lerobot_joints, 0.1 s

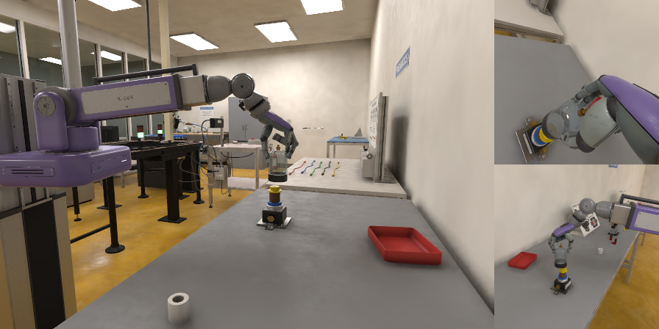R joints 1 96 48 11 -61 -18, 679 35 216, 0 0 -100, 97 26 0, 50, tips 15 14 122, 25 78 123, 6 79 123, -8 29 64, -18 31 57. Torso joints 711. Base. Camera 642 -842 312, -7 99 -14, 100 7 -1
{"j1.pos": 0.9, "j2.pos": 96.2, "j3.pos": 48.1, "j4.pos": 10.8, "j5.pos": -60.6, "j6.pos": -18.1, "grip.pos": 53, "thumb_x.pos": 14.8, "thumb_y.pos": 13.8, "thumb_z.pos": 122.3, "index_x.pos": 24.9, "index_y.pos": 78.2, "index_z.pos": 123.0, "middle_x.pos": 6.0, "middle_y.pos": 78.6, "middle_z.pos": 123.2, "ring_x.pos": -8.3, "ring_y.pos": 28.7, "ring_z.pos": 64.1, "little_x.pos": -17.5, "little_y.pos": 30.8, "little_z.pos": 56.5, "t1.pos": 710.6, "forward.pos": 0.0, "left.pos": 0.0, "turn_left.pos": 0.0}

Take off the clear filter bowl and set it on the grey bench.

{"j1.pos": -2.5, "j2.pos": 95.8, "j3.pos": 65.3, "j4.pos": 1.6, "j5.pos": -58.8, "j6.pos": -2.8, "grip.pos": 37, "thumb_x.pos": 16.8, "thumb_y.pos": 41.8, "thumb_z.pos": 114.3, "index_x.pos": 21.9, "index_y.pos": 62.2, "index_z.pos": 121.1, "middle_x.pos": 6.0, "middle_y.pos": 62.6, "middle_z.pos": 119.2, "ring_x.pos": -8.7, "ring_y.pos": 28.9, "ring_z.pos": 62.5, "little_x.pos": -16.0, "little_y.pos": 31.0, "little_z.pos": 57.1, "t1.pos": 710.7, "forward.pos": 0.0, "left.pos": 0.0, "turn_left.pos": 0.0}
